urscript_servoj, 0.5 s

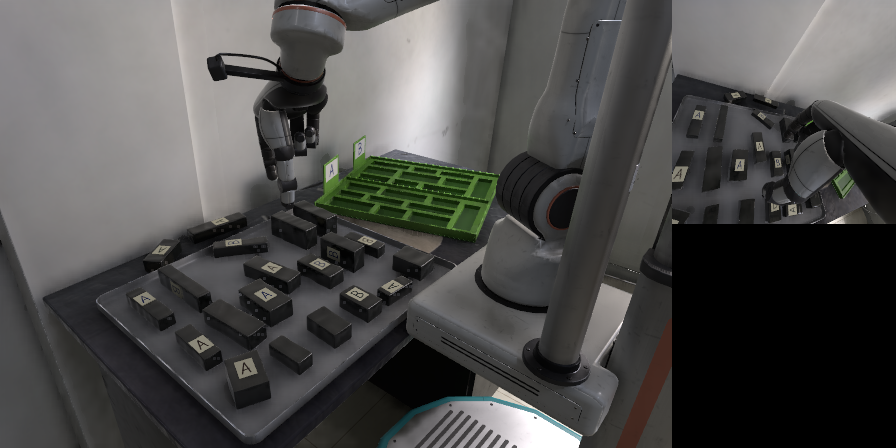R joints -59 -10 118 -64 87 73, 382 288 275, 0 1 -100, 89 -45 0, 65, tips 22 7 177, 22 124 178, 9 62 105, -14 57 93, -30 55 85. Torso joints 427. Camera -193 732 573, 62 -63 -46, -71 -70 0
servoj([-1.0356, -0.1804, 2.0565, -1.1177, 1.5211, 1.2677])
rq_move(134)
set_thumb([0.022, 0.007, 0.177])
set_index([0.022, 0.124, 0.178])
set_middle([0.009, 0.062, 0.105])
set_ring([-0.014, 0.057, 0.093])
set_little([-0.030, 0.055, 0.085])
set_torso([0.427])

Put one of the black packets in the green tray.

servoj([-1.0534, -0.0578, 2.2133, -1.0513, 1.6601, 1.8168])
rq_move(181)
set_thumb([0.022, 0.026, 0.177])
set_index([0.022, 0.108, 0.178])
